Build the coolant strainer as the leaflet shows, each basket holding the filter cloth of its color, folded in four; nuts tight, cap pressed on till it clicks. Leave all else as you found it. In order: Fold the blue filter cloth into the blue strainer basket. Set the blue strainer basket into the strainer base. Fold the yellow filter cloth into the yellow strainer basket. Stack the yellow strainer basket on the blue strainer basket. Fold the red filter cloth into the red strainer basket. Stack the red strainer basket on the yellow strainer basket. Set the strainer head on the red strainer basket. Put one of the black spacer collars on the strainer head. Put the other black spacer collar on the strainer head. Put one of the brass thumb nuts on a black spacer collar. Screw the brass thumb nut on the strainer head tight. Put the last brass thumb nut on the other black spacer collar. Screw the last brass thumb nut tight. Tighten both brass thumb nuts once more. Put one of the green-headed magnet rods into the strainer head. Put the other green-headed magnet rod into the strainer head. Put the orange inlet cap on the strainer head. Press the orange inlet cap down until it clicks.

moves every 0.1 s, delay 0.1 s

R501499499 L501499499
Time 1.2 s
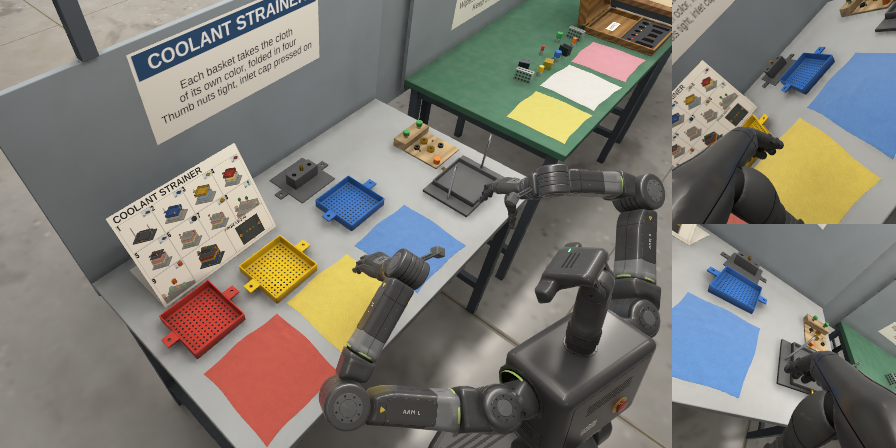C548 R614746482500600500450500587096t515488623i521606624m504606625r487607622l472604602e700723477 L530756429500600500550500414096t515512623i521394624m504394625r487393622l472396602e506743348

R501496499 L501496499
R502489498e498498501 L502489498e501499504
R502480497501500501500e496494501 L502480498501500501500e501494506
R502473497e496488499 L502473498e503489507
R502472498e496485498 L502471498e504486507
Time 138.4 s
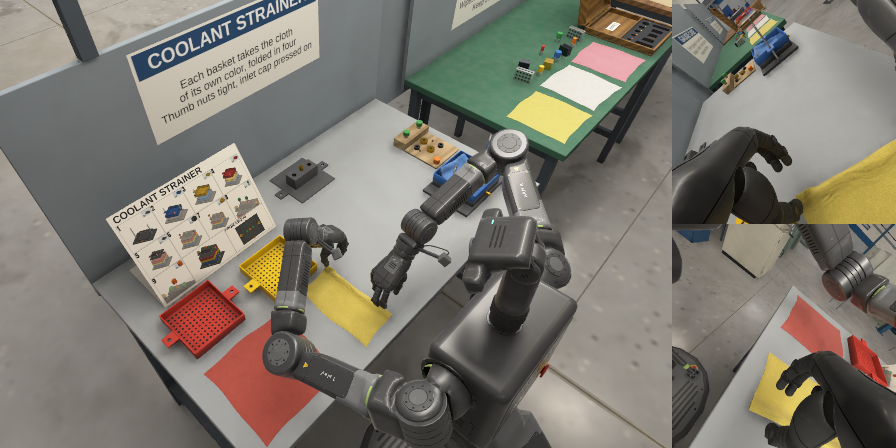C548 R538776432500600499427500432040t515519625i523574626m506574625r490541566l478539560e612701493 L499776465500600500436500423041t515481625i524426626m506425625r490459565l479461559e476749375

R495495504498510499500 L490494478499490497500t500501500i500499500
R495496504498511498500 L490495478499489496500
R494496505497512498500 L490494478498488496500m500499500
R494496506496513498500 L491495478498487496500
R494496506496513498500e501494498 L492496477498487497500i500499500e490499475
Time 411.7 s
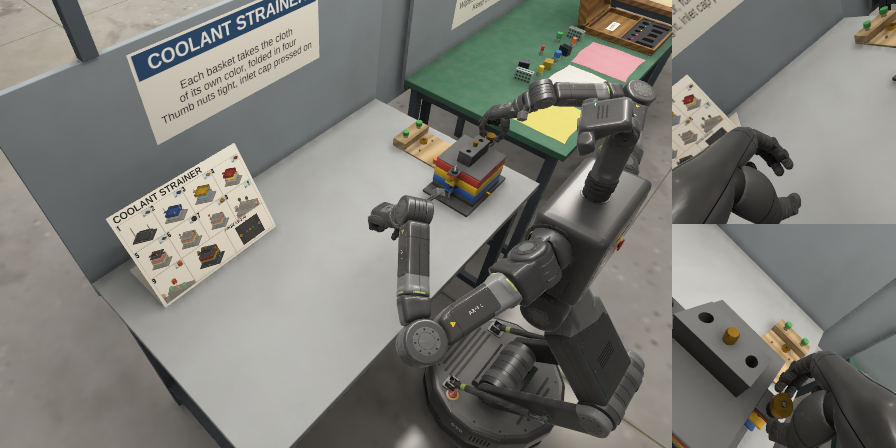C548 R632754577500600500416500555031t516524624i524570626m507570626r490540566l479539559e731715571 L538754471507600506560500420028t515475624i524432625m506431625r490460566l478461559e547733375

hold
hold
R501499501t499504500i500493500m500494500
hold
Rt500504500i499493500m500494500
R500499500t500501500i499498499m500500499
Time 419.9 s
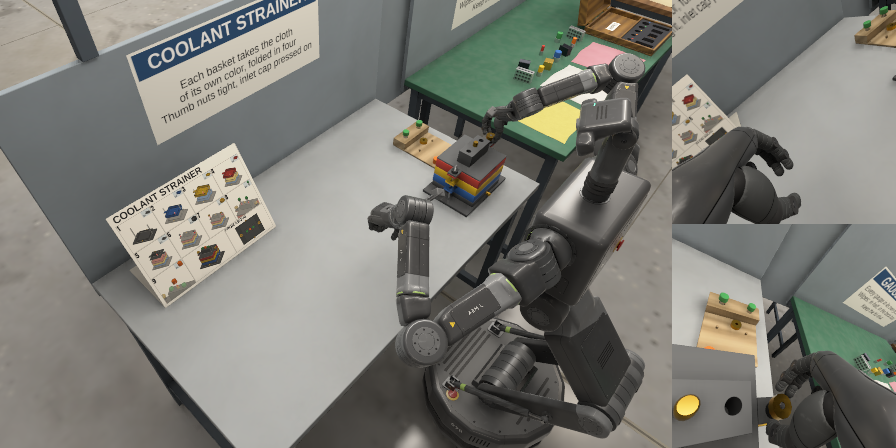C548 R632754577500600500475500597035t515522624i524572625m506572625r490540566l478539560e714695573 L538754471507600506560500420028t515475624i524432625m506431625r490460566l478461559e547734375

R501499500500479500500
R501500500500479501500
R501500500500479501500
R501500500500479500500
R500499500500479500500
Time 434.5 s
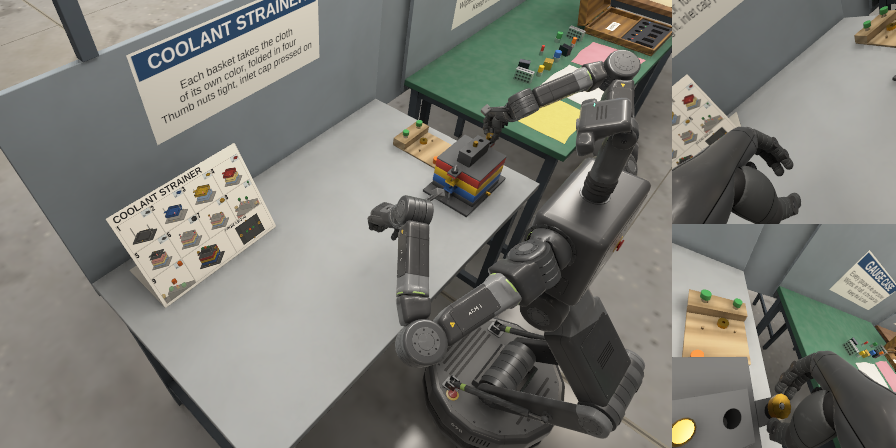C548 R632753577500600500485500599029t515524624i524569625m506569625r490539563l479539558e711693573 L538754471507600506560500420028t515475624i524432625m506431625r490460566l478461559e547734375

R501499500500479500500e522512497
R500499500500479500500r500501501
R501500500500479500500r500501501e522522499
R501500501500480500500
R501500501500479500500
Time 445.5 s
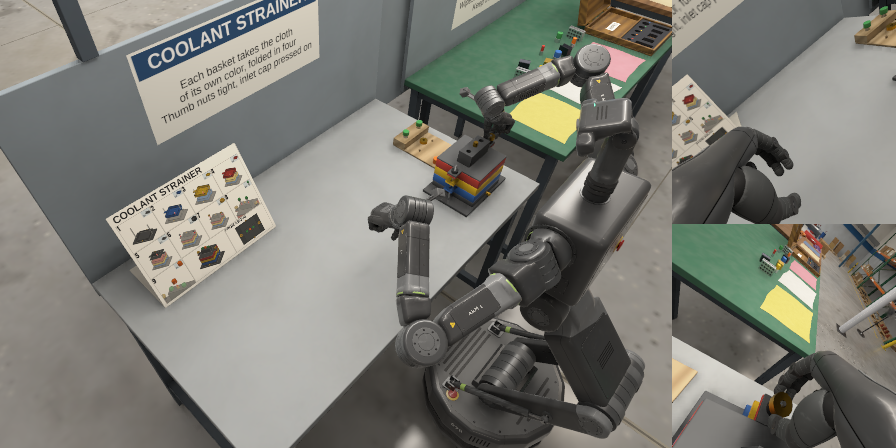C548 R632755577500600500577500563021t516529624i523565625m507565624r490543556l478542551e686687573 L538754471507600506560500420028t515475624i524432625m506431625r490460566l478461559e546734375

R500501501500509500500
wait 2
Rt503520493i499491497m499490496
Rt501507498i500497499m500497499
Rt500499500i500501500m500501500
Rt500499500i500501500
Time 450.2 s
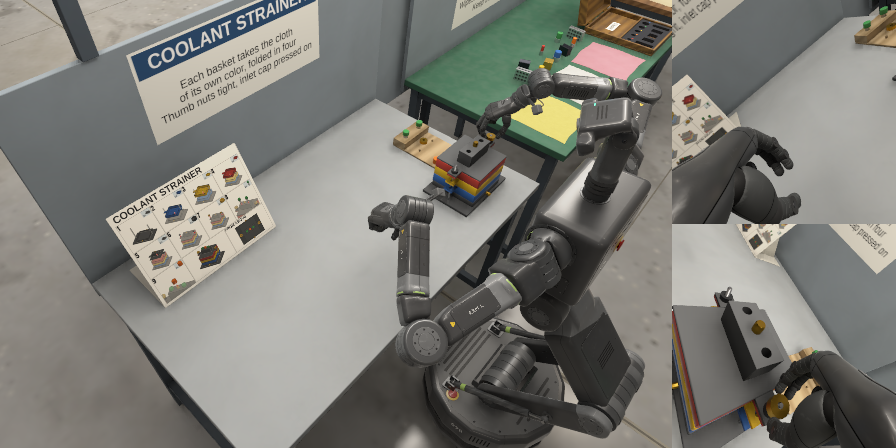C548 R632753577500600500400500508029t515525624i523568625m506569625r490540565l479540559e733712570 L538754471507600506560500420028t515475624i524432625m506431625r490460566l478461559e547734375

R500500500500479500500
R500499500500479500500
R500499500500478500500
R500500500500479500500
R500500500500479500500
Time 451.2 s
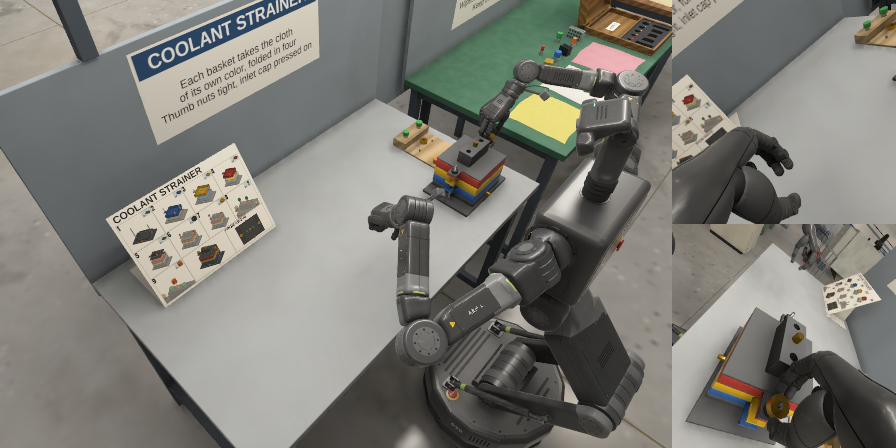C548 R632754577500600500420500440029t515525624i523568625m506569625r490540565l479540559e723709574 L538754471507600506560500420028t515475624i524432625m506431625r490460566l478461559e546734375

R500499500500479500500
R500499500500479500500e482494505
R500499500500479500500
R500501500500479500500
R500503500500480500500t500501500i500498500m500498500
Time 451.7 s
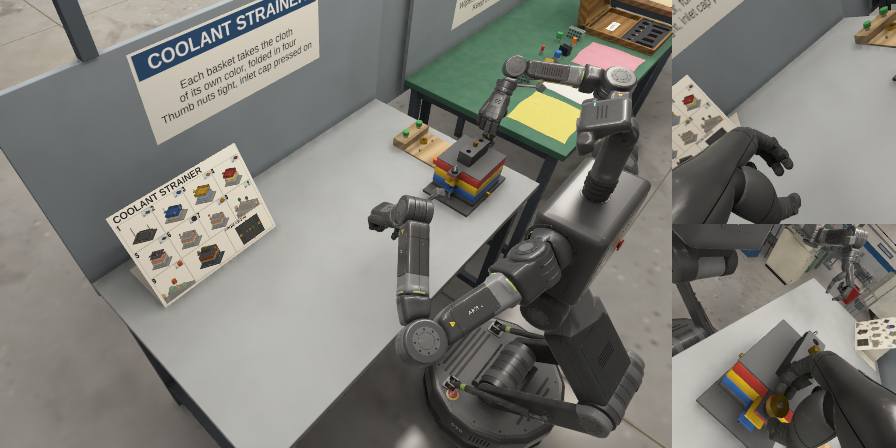C548 R632753577499600500447499415029t515525624i523568625m506569625r490540565l479540559e715706577 L538754471507600506560500420028t515475624i524432625m506431625r490460566l478461559e547733375

R500504500501487500500t500503500i500499500m500499500
R500504500t501512498i500495499m500495499r500501498l500500499
Rt502521494i499490497m500492497r500500497l500500497
R501502499t502523492i499488496m499490496
Rt502520493i499490497m499492496r500500497
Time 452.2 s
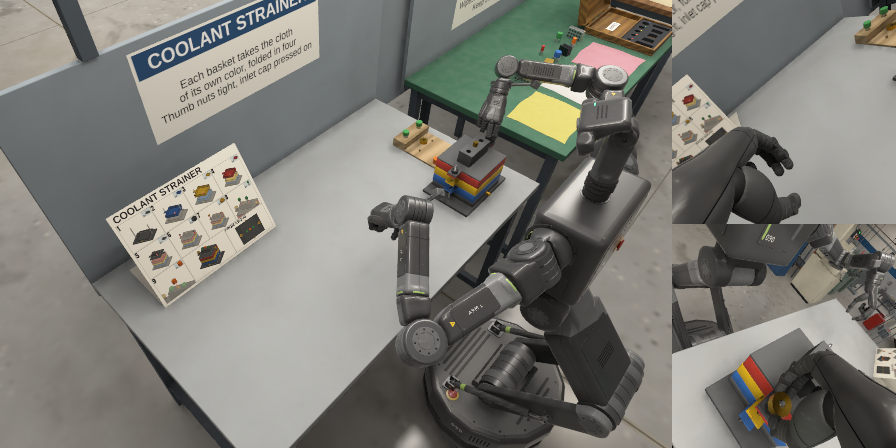C548 R632755577499600500464500407023t515528624i524567625m506566624r490540565l479540559e710707578 L538754471507600506560500420028t515475624i524432625m506431625r490460566l478461559e547733375

Rt502522492i498489497m499491496r500500497l501501498
R500501499500500499500l501501498
Rt502522492i498489497m500491497r500500497l500501498
Rl500500498
hold
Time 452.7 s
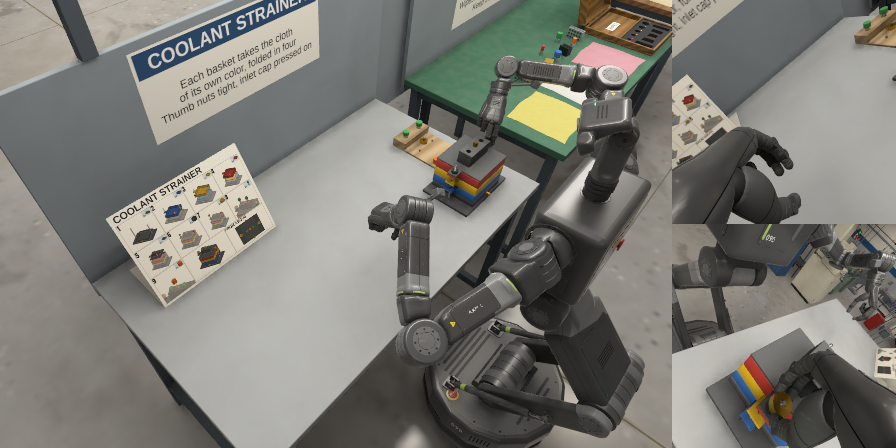C548 R632755577500600500464500407021t515530623i523567625m505565624r491540560l479541554e710707578 L538754471507600506560500420028t515475624i524432625m506431625r490460566l478461559e547733375

Rr499501498l500500498
hold
hold
R500501499500508500500r500501499l500501499
R500501499500516500500
R501501499500521500500e519501495
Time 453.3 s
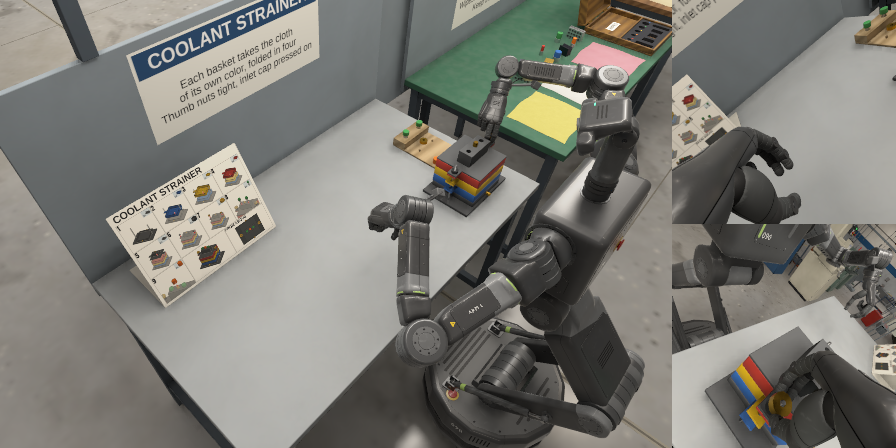C548 R632755577500600500462500408021t515530623i524566625m506565624r490541557l478541552e710707578 L538754471507600506560500420028t515475624i524432625m506431625r490460566l478461559e547733375

R500501499500521500500i498488497r500502499
R500501499500521500500
R500501499500521500500
R500501499500522500500
R500501500500522500500
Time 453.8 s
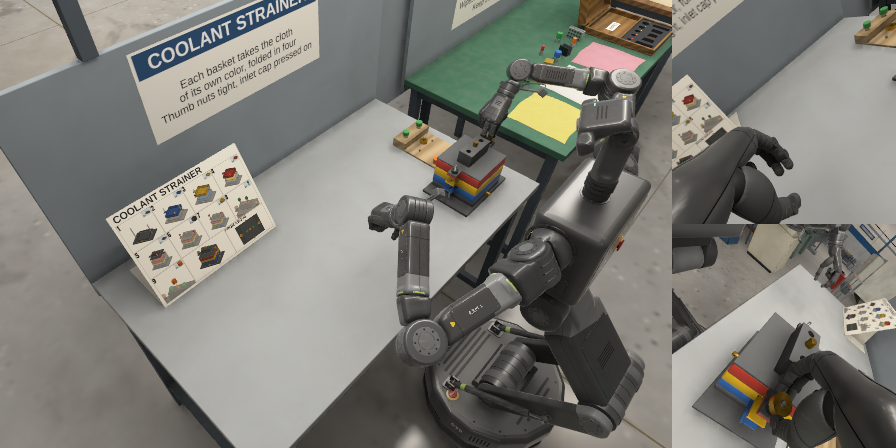C548 R632755577499600500430499428021t514530623i523566625m505565624r490543556l478542551e719708576 L538754471507600506560500420028t515475624i524432625m506431625r490460566l478461559e547734375

R499501500500522500500
R499501500500521500500
R499501500500521500500t505523492e513501494
R499501500500521500500
R499500500500521500500
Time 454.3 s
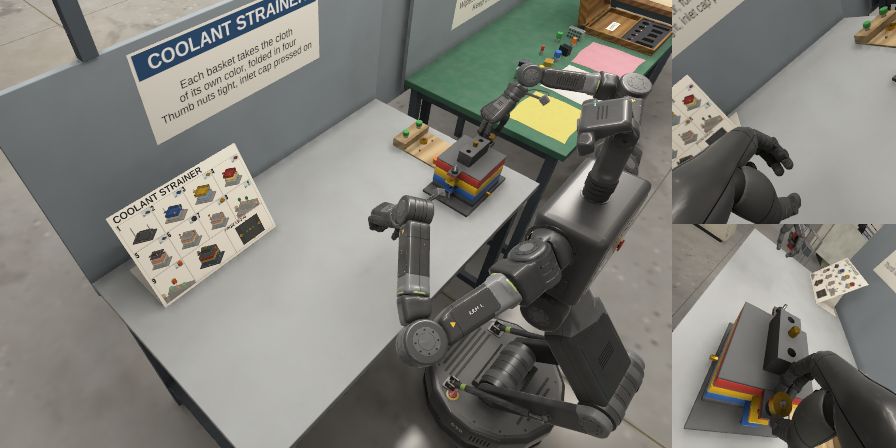C548 R632755577500600500410500457021t514530623i523566625m505565624r490543556l478542551e727710573 L538754471507600506560500420028t515475624i524432625m506431625r490460566l478461559e547734375

R500501500500521500500
R499501500500522500500
R499501500500522500500
R499501500499521500500
R499501500499520501500
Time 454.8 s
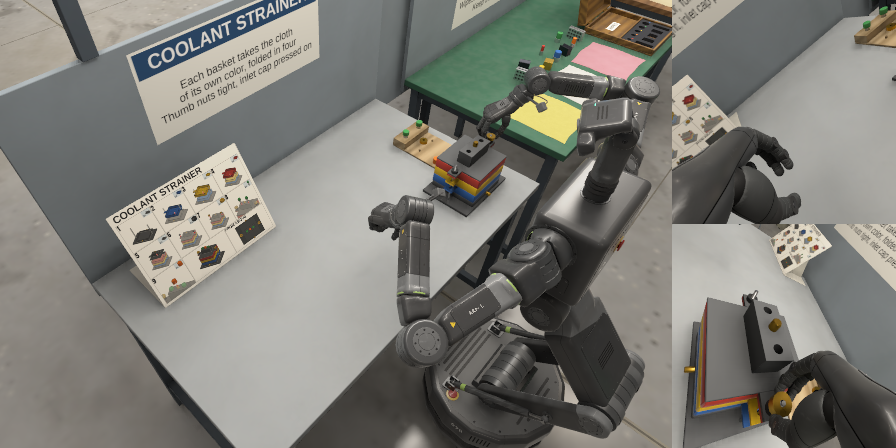C548 R633755577500600500400500491021t515530623i523566625m505564624r490543556l478542551e732712570 L538754471507600506560500420028t515475624i524432625m506431625r490460566l478461559e547734375

R499500500500513501500
hold
hold
R499501500500501500500
hold
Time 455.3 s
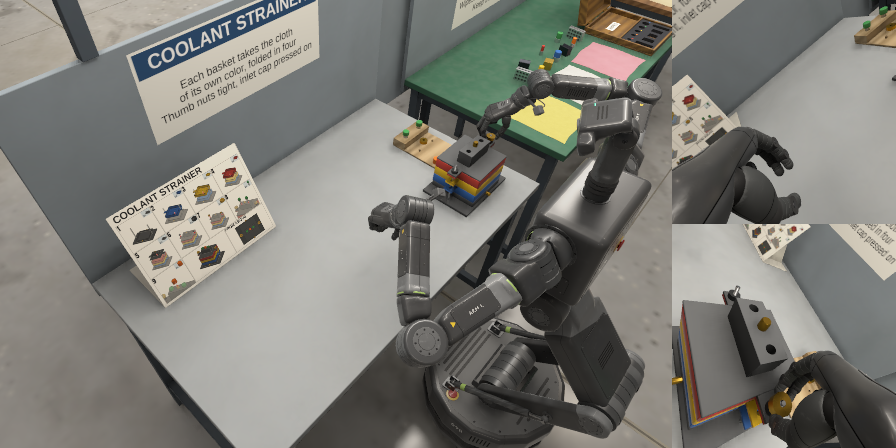C548 R633755577499600500400499505021t515529623i523566625m505564624r490543556l478542551e734713569 L538754471507600506560500420028t515475624i524432625m506431625r490460566l478461559e547734375

hold
hold
R499501500499508500500
R499501500499516500500
R499501500500520500500
R499501500500521500500e500494499
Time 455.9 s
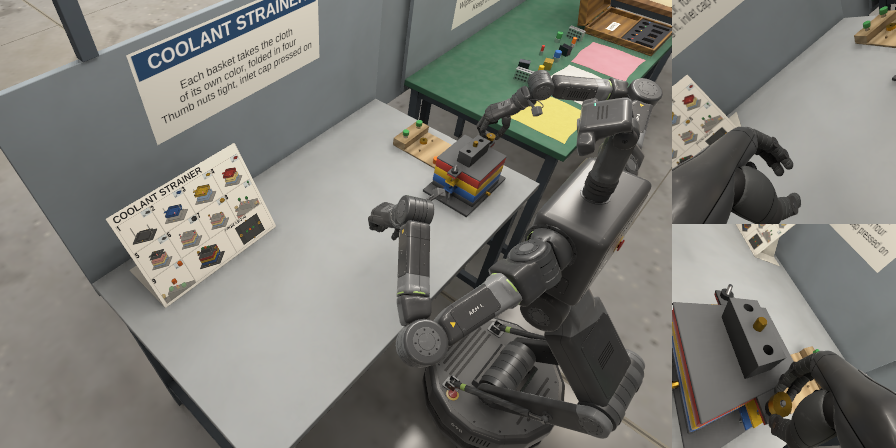C548 R633755577500600500401500515021t515530623i523566625m505564624r490543556l478542551e734713569 L538754471507600506560500420028t515475624i524432625m506431625r490460566l478461559e547734375

R499501500500521500500
R499500500500521500500
R499501500500521500500
R499501500500521500500
R499501500500521500500
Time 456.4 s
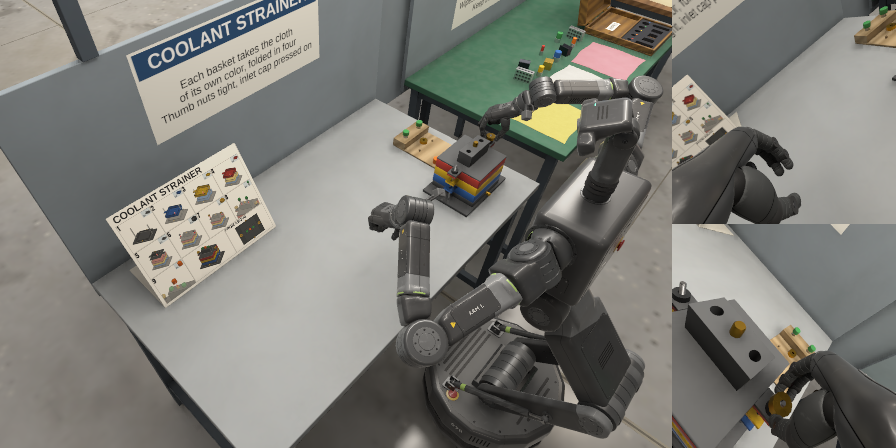C548 R633755577500600500412500548021t515530623i523566625m505564624r490543556l478542551e733710569 L538754471507600506560500420028t515475624i524432625m506431625r490460566l478461559e547734375

R499501500500521500500
R499501500500521500500
R499501501500521500500
R499501501499521500500
R499501501500521501500i498488496m501493497e483486504
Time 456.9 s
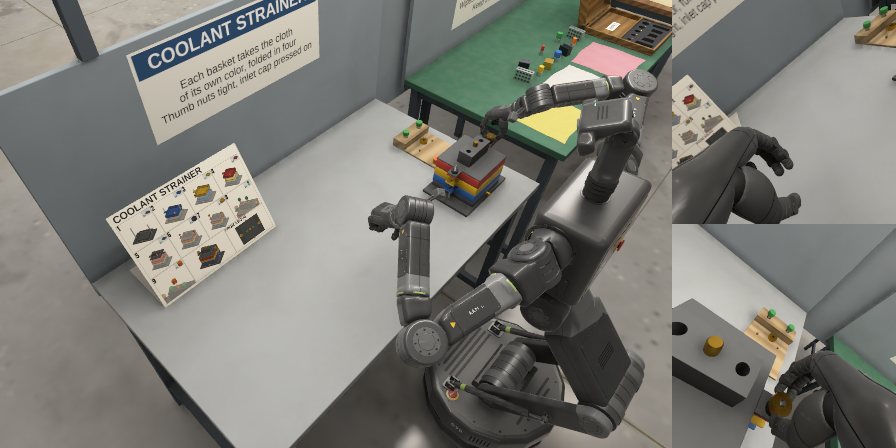C548 R633755577500600501434500575021t515529623i523566625m505564624r490543556l478542551e727706572 L538754471507600506560500420028t515475624i524432625m506431625r490460566l478461559e547734375

R499501501500521501500
R499501501500521500500
R499501501499521500500
R499501501500520500500
R499500501500514500500
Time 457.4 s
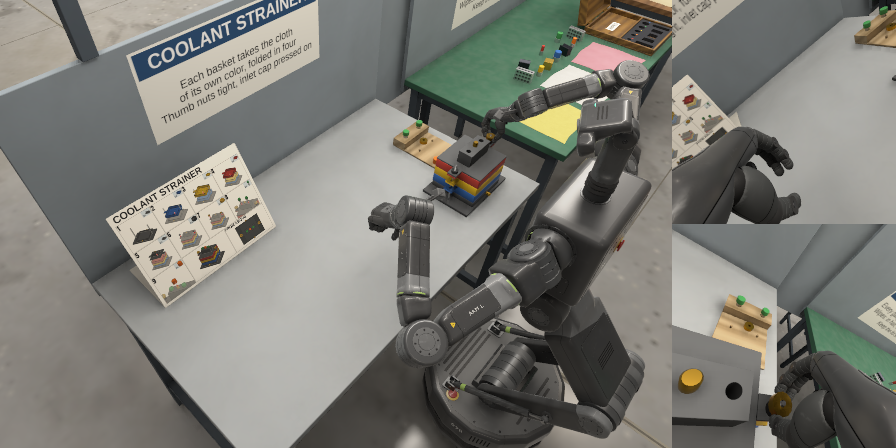C548 R633755577500600500463500593021t514529623i523566625m506565624r490543556l478542551e719700574 L538754471507600506560500420028t515475624i524432625m506431625r490460566l478461559e547734375

hold
hold
hold
R499501501500508500500e491494501
R499501501500516500500
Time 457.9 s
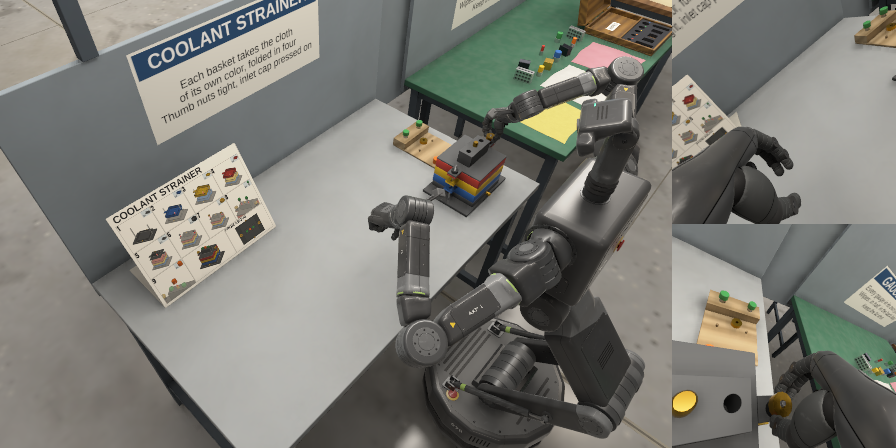C548 R633755577500600500475500597021t514529623i523566625m507565624r490543556l478542551e715697574 L538754471507600506560500420028t515475624i524432625m506431625r490460566l478461559e547734375

R499501501500520500500t506523491
R499501501500521501500e479487500
R499501501500521501500
R499500501500521500500
R499501501500521500500
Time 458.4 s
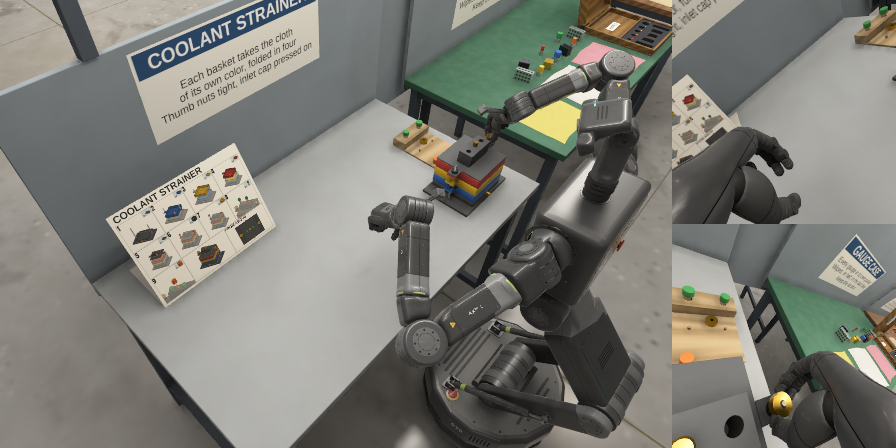C548 R633755577500600500505500600021t514530623i523566625m507565624r490543556l478542551e706692574 L538754471507600506560500420028t515475624i524432625m506431625r490460566l478461559e547734375

R499501501500521500500
R499500501500521501500
R499500501499521501500
R499501502499521501500
R500501502500521500500
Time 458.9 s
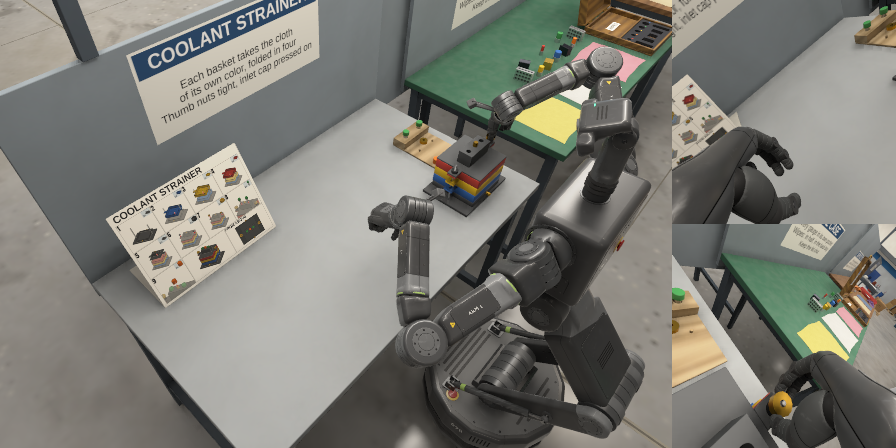C548 R632755577500600500538500592021t515530623i523566625m507565624r490543556l478542551e696690575 L538754471507600506560500420028t515475624i524432625m506431625r490460566l478461559e547734375

R500500501500521500500e483496498
R500500501500521500500t507523492
R500501502500521501500
R500501502500521501500e486494496
R500501502500521500500e486489494
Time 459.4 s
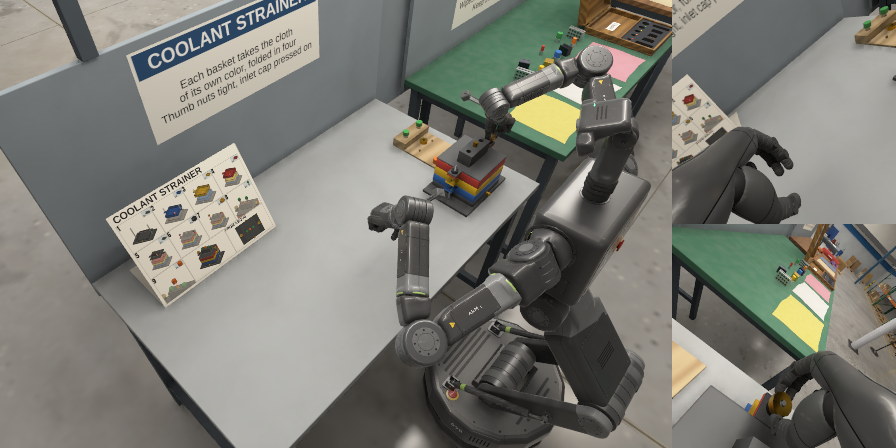C548 R632755577500600500567500574021t515530623i523566625m507565624r490543556l478542551e689689574 L538754471507600506560500420028t515475624i524432625m506431625r490460566l478461559e547734375

R500500502500520500500
R500500502500514501500
hold
hold
hold
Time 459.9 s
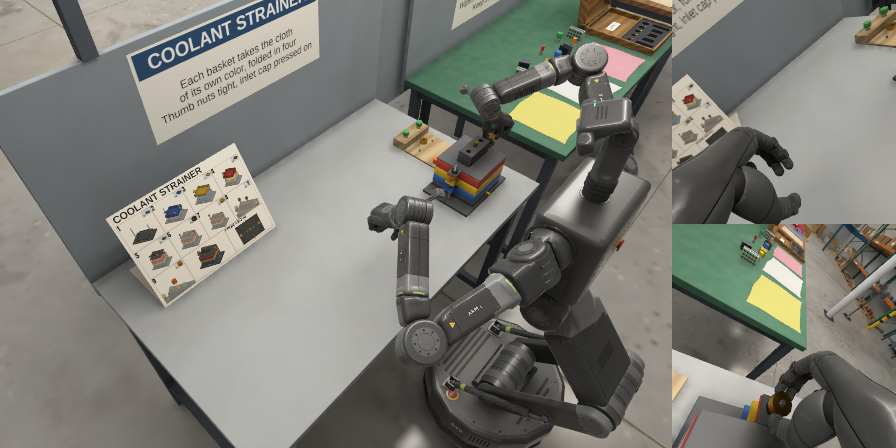C548 R632755577500600500584500554021t516530623i523566625m506565624r490543556l478542551e684686573 L538754471507600506560500420028t515475624i524432625m506431625r490460566l478461559e547734375

Rt504517494i498490497m500494498
Rt501506498i499497499m500498499
R500500502500499500500t500499500i500501500m500501500
R500500502500492500500t500499500i500501500m500501500
R500498502500485500500m500501500
R500497501500480501500
R500496500500479501500e513496499
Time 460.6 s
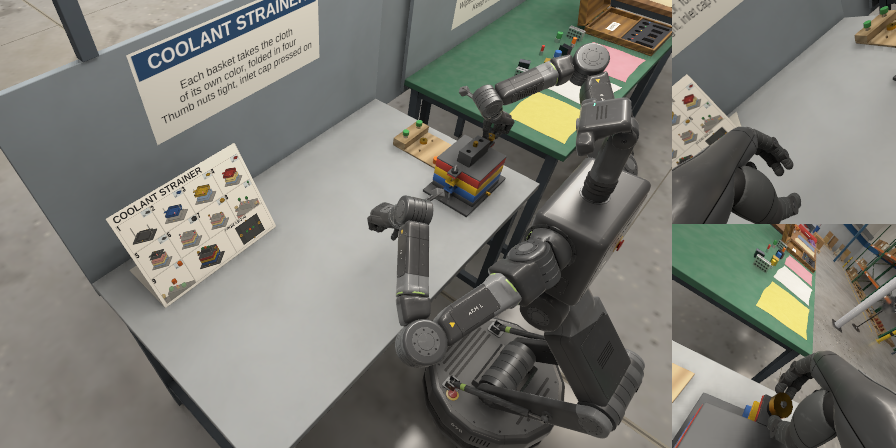C548 R632755577500600500576500565025t515527623i523568625m506567624r490543556l478542551e686686573 L538754471507600506560500420028t515475624i524432625m506431625r490460566l478461559e547734375

R501496500500479501500i500498500
R501496500500479500500i501500500m500500501r500497510l501497508
R501498499500479500500t500507499i500498500m500497500r500498508l501498506
R501499500501479500500t499509498i500498499r500499503l500499502
R501499500500479500500t499505499i500499500m500498499r500500497l501501498
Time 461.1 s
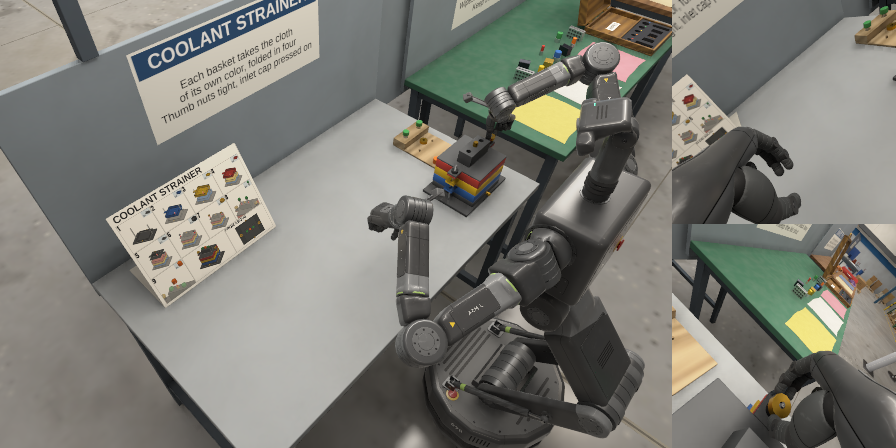C548 R632754577500600500548500588024t517528623i524567625m506567625r490540563l479539557e692686573 L538754471507600506560500420028t515475624i524432625m506431625r490460566l478461559e547733375

R501499500500479500500i500498500r500500497
R501499501500479500500t499504500r500500497l501501498
R501499501500479501500t499502500i500499500m500499500r500501498e521504499
R501499501500479500500t499502500i500501500l500501499
R501499500500479500500r500501500
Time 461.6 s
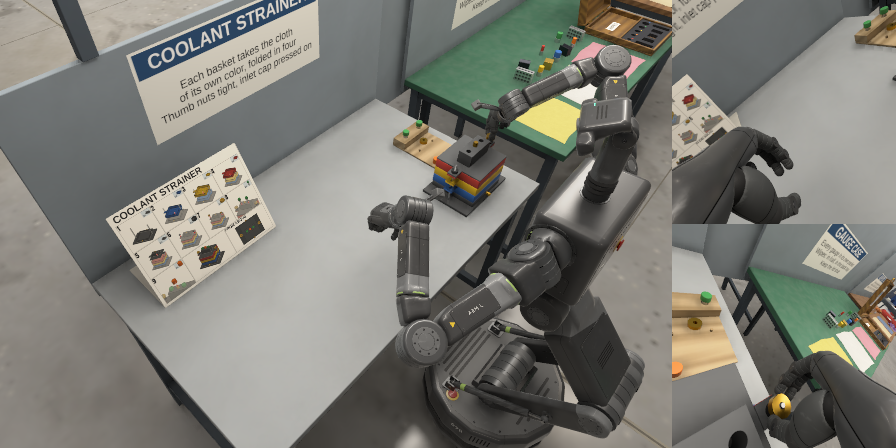C548 R632754577500600500513500599025t516527624i524566625m506567625r490541559l479541553e702688573 L538754471507600506560500420028t515475624i524432625m506431625r490460566l478461559e547734375

R501500500500479500500t499502500r499500501l500499501
R501500501500479501500t499501500m500500501r499500502l500499502
R501500500500479501500t499500500r500499503l500499502
R501500500500479500500l500500502e523520501
R500499500500480500500t499501500m500499499r500500502
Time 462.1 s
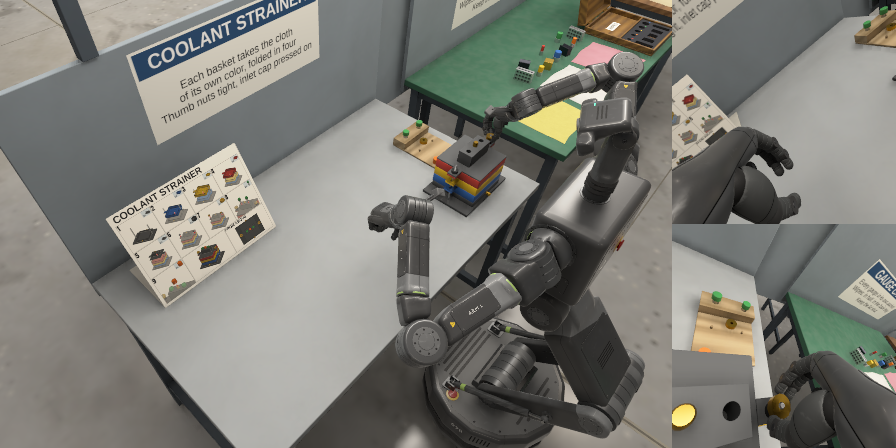C548 R632754577500600500477500597026t516527624i524568625m506568626r490541561l478540555e713693573 L538754471507600506560500420028t515475624i524432625m506431625r490460566l478461559e547734375

R500500501500480500500l501500502
R501500500500479500500r500500502
R501500500500479500500
R501499501500479500500
R501499501500479500500
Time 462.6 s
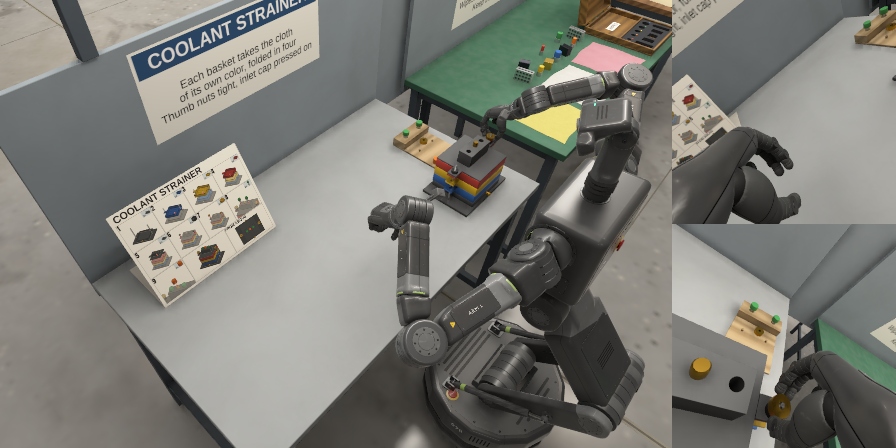C548 R632754577500600500445500583026t516526624i524568625m506567625r490541564l479540558e723702573 L538754471507600506560500420028t515475624i524432625m506431625r490460566l478461559e547734375

R501499501500479500500
R500500501500479501500
R500500500500479501500
R500499500500479500500
R500499500500479500500
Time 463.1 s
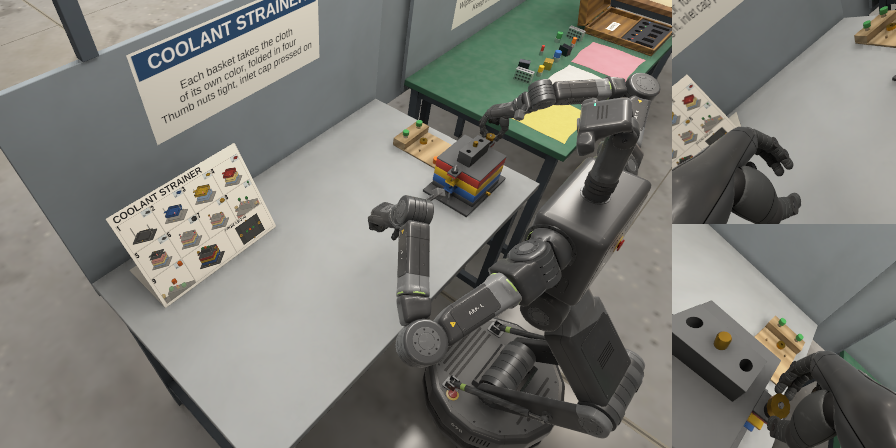C548 R632754577499600500419499558026t515527624i524568625m506567625r490541564l479540558e731709570 L538754471507600506560500420028t515475624i524432625m506431625r490460566l478461559e547734375

R500500500500479500500
R500500500500479500500
R500499501500479500500l500499501
R500499501500479500500
R500499501500478500500
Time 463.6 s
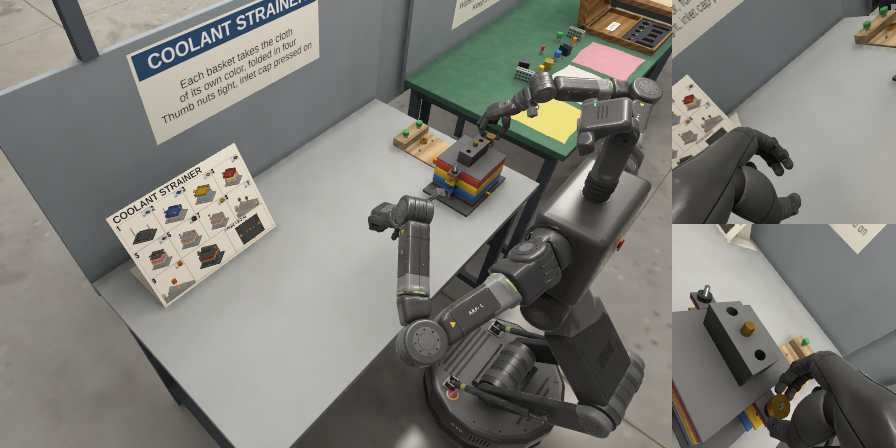C548 R632754577500600500403500526026t516526625i524568625m506567625r490541564l479539558e734712569 L538754471507600506560500420028t515475624i524432625m506431625r490460566l478461559e547734375

R500500501500478500500e497498501
R499500500500479500500
R499500500500479500500
R500500500500479500500
R500499500500479500500
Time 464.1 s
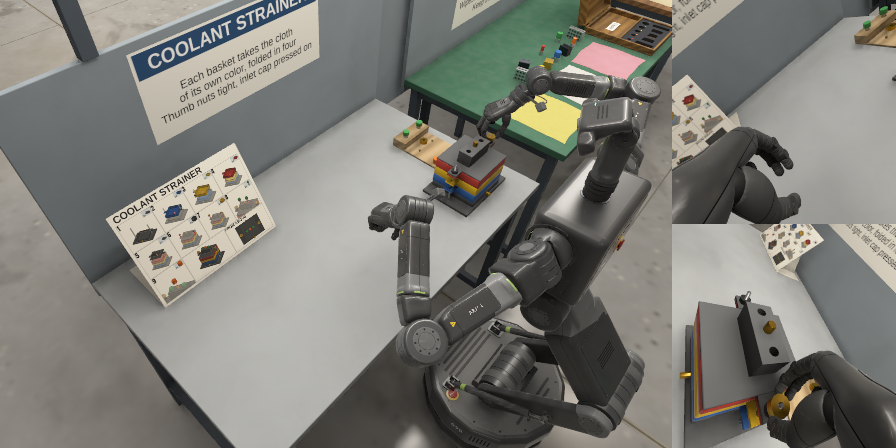C548 R632754577500600500401500490026t515527624i524568625m506567625r490541564l479539558e733712570 L538754471507600506560500420028t515475624i524432625m506431625r490460566l478461559e547733375

R500499500500479500500
R500499500500478500500
R500500500500479500500e487493505
R500500500501479500500
R500499500501479500500
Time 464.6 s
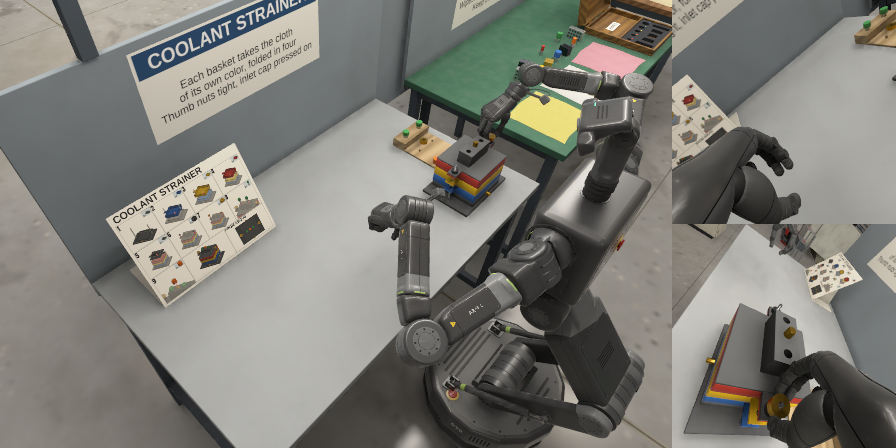C548 R632754577500600500411500455026t516527624i524568625m506567625r490541564l479539558e728710572 L538754471507600506560500420028t515475624i524432625m506431625r490460566l478461559e547734375

R499499500500478500500
R499499500500479500500
R499500500500479500500
R500499500500479500500
R500500500500479500500t500498500i500501501m500502501r500500502l500500501e481493505
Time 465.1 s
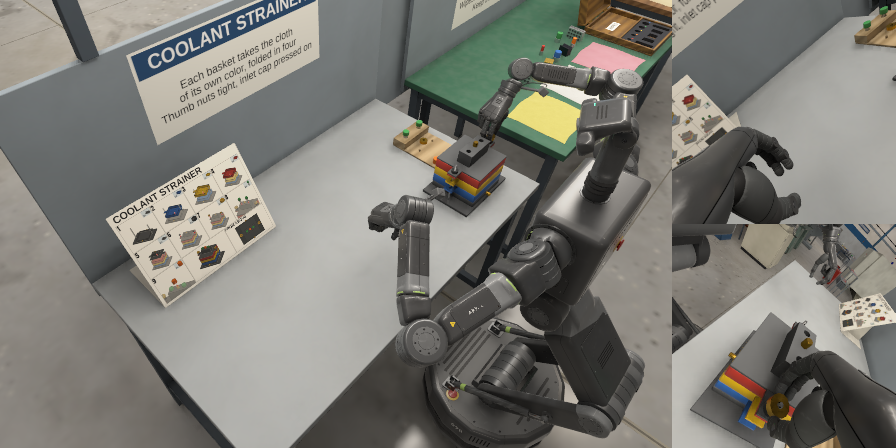C548 R632754577500600500432500426026t515527624i524568625m506567625r490541564l479539558e720708575 L538754471507600506560500420028t515475624i524432625m506431625r490460566l478461559e547734375

R500499500500479500500
R500501500500479500500t500497500i500501500
R500503500500480500500t500501500i500498500m500499500
R501504500500487499500m500498500
R501504499i500498500
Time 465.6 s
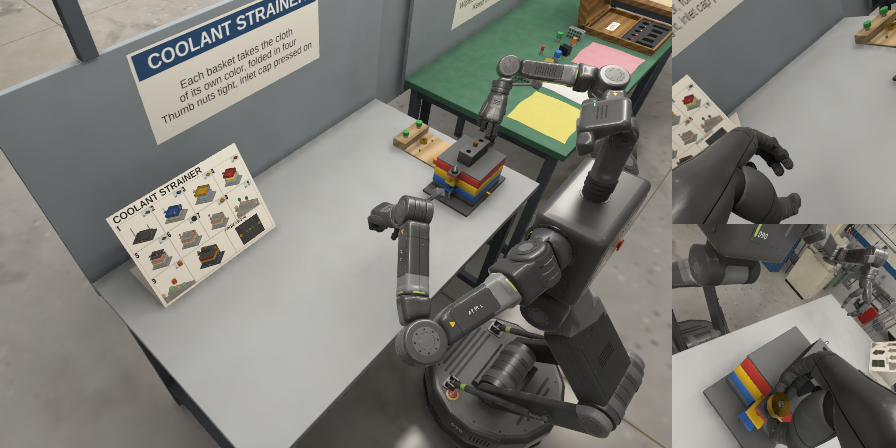C548 R632755577499600500462499408028t515525624i524568626m506568625r490541566l479539559e711706578 L538754471507600506560500420028t515475624i524432625m506431625r490460566l478461559e547734375

hold
hold
R500500500
Rt500505500i500494500m500499500
hold
Rt500501500i500499500
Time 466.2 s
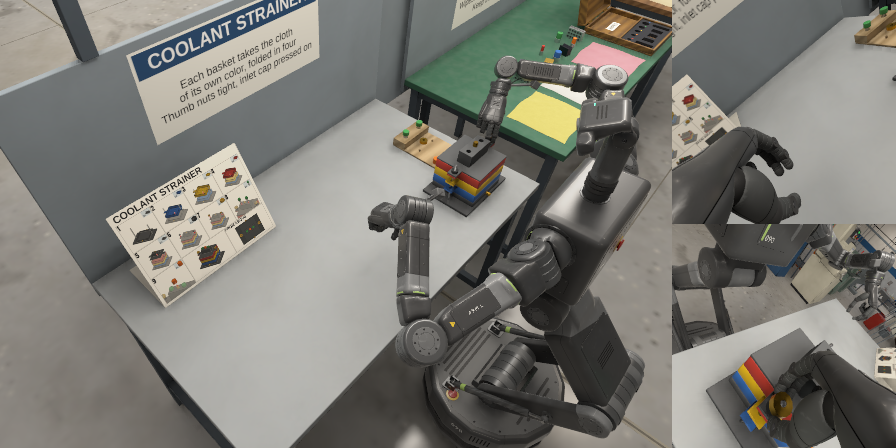C548 R632755577500600499464499407024t515527625i524566626m506566626r490541566l479539559e710706578 L538754471507600506560500420028t515475624i524432625m506431625r490460566l478461559e547734375

Rt501511497i499495498m500494498r500500499l500500499
Rt502522493i498490496m499489496r500500497l501500497
Rt503529489i498486495m499486494
Rr500500497
Ri498485495m500485494r500500497l501501497
hold
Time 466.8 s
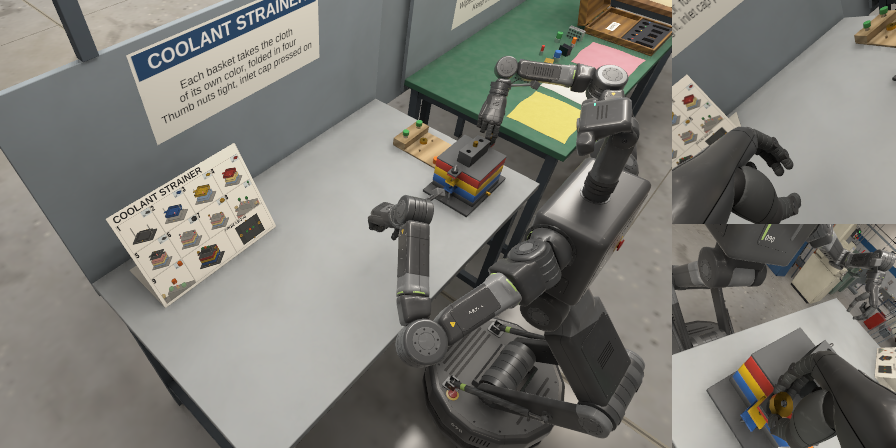C548 R632755577500600500464500407020t516529624i524564625m506565625r490540562l479539557e710706578 L538754471507600506560500420028t515475624i524432625m506431625r490460566l478461559e547734375

Rr500500497
Rt501527489r500500497l500500498
hold
Rr499501497l500500498
R500500500500501500500
R500499500500508500500
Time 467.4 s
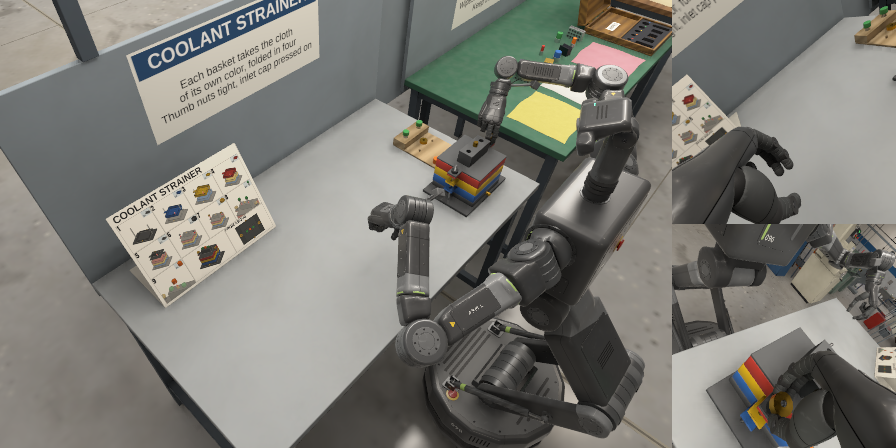C548 R632755577500600500464500407020t516529624i525564625m507565625r490541558l479540552e710706578 L538754471507600506560500420028t515475624i524432625m506431625r490460566l478461559e547734375

R500499500500515500500t501527490r500501499l500501499
R500499500501519500500
R500500500501520500500e518501495
R500500500500521500500r500501499l500501499
R500500500500521500500
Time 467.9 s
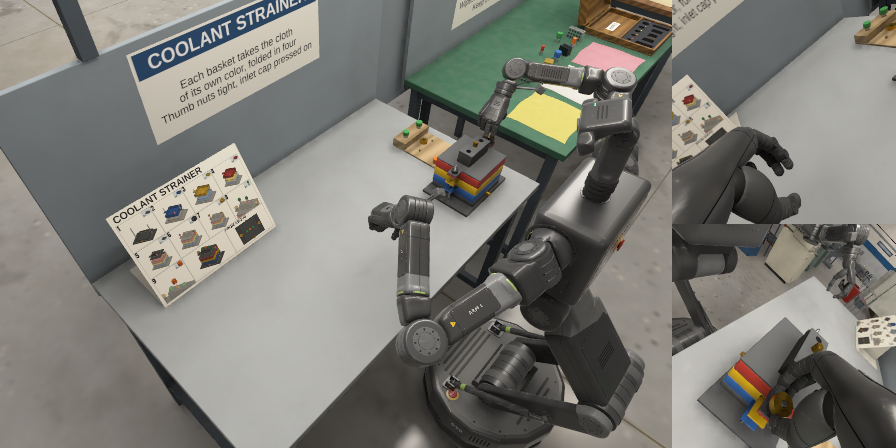C548 R632755577500600500440500420020t515529624i525564625m507565625r490542556l478541551e716708577 L538754471507600506560500420028t515475624i524432625m506431625r490460566l478461559e547734375

R500500500500521500500
R500499500500520500500t504528490i497487496
R500499500500520500500
R499499500500521500500
R500500500500521500500e513502494
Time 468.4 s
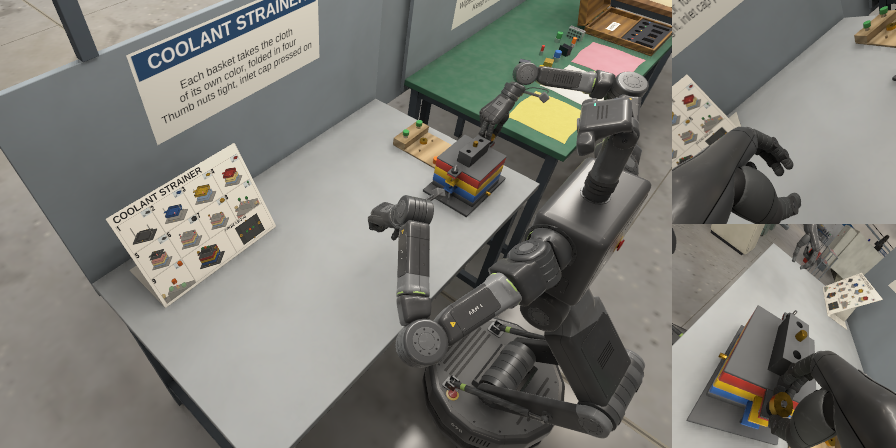C548 R632755577499600500416499445020t515529624i524564625m507565625r490543556l478542550e724710574 L538754471507600506560500420028t515475624i524432625m506431625r490460566l478461559e547734375

R500500500500520500500
R500500500500520500500
R500500500500520500500
R500499500500520500500
R500499500500520500500
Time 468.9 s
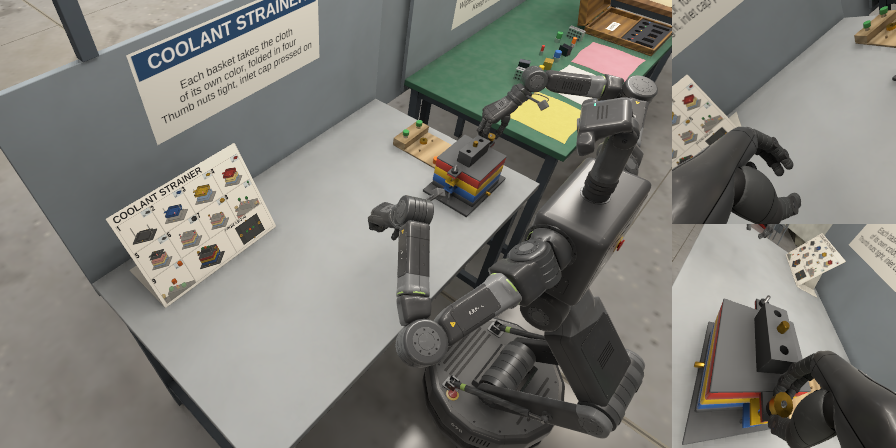C548 R632755577499600500403499477020t515529624i524564625m507565625r490543556l478542550e731711571 L538754471507600506560500420028t515475624i524432625m506431625r490460566l478461559e547734375

R499500500500521500500
R500500500500520500500
R500499500500513500500
hold
hold
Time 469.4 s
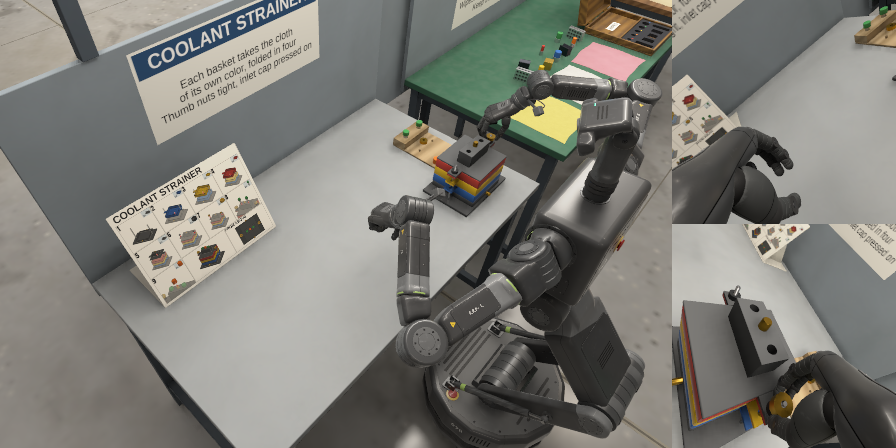C548 R632755577499600500400499506020t515529624i524564625m507565625r490543556l478542550e734713569 L538754471507600506560500420028t515475624i524432625m506431625r490460566l478461559e547734375

hold
R500500501500507500500
R500500501500515500500e502496498
R500499500500520500500
R500500500500521500500
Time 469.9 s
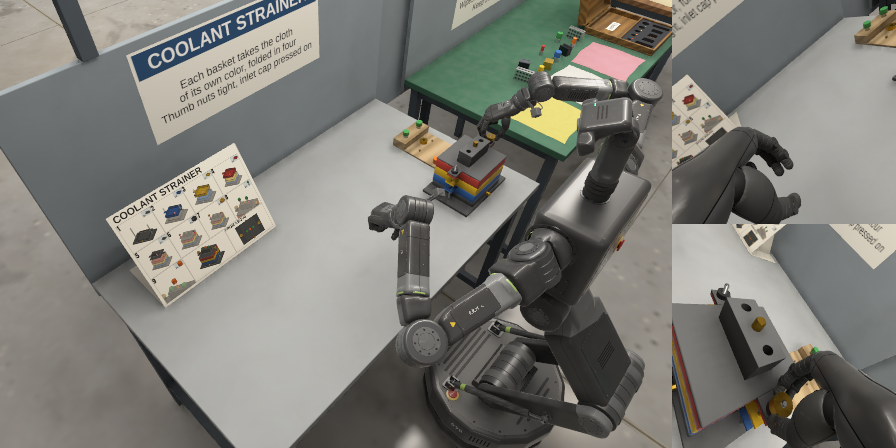C548 R632755577499600500402499518020t516529624i524564625m507565625r490543556l478542550e734713569 L538754471507600506560500420028t515475624i524432625m506431625r490460566l478461559e547734375

R500500500500521500500
R500500500500521500500
R499500500500520499500
R500500500499520500500
R500500500499520500500
